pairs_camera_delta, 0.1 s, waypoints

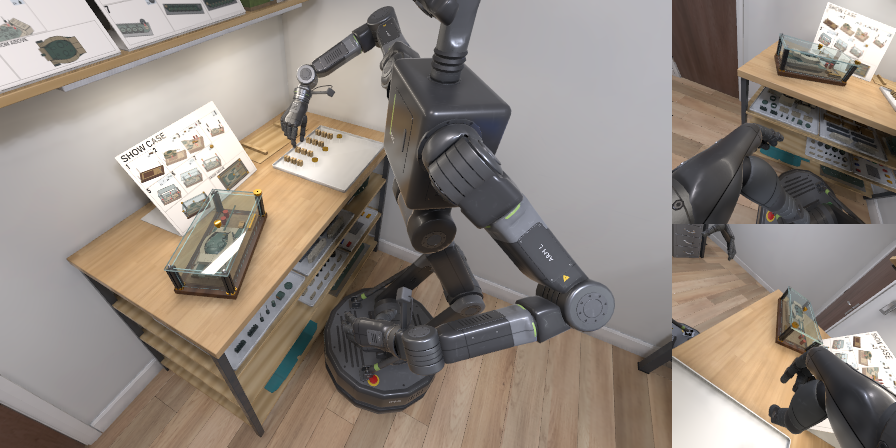R -139 -302 1222, -4 74 67, -44 59 -68, 21, tips 15 21 124, 16 72 126, 6 44 74, -10 40 66, -21 39 59. L 86 229 838, 13 -5 99, 98 -15 -14, 96, tips 15 12 123, 21 -106 124, 4 -106 125, -13 -107 122, -28 -104 102. Base. Camera 804, 1 -71 -70

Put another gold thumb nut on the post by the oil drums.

R: position x=+42 y=-58 z=+69 rotation rx=+0.5 ry=-9.5 rz=-10.3 grip=+1 thumb thumb_x=+0 thumb_y=-1 thumb_z=+0 index index_x=+0 index_y=+1 index_z=+0 middle middle_x=+0 middle_y=-1 middle_z=+1 ring ring_x=+1 ring_y=+0 ring_z=+0 little little_x=+0 little_y=-1 little_z=-1 | L: position x=+0 y=+0 z=+0 rotation rx=-0.2 ry=-0.1 rz=+0.1 | base forward=+0 left=+0 turn_left=+0.0
